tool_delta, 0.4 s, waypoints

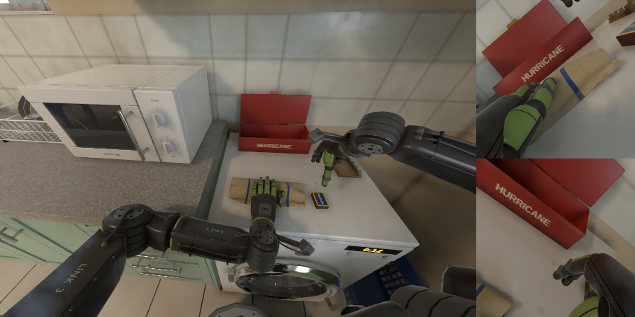R 262 351 368, -1 100 0, 14 0 99, 92, tips 15 -7 124, 24 100 126, 7 101 126, -10 40 66, -22 39 60. L 101 496 320, 9 88 47, -17 48 -86, 30, tips 56 -104 74, 27 -144 96, 4 -154 101, -18 -146 96, -40 -124 84. Base. Camera 1307, 0 64 77, 100 0 0

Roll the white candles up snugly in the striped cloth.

R500500501500500500499t500500501i500499500m500500500l500500500 L499483511499500500499t500500500i500501501m500501500r501501501l500501500 B500500500
